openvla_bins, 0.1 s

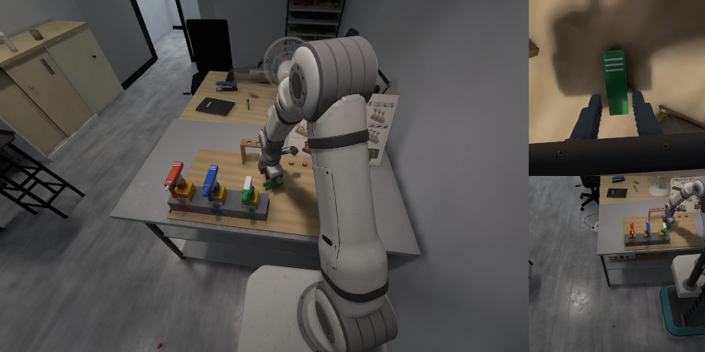R 24 20 827, 0 63 78, 39 72 -58, 35. Base. Camera 1489, 0 -63 -78

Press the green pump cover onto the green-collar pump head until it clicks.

128 128 128 128 128 128 80 128 128 128
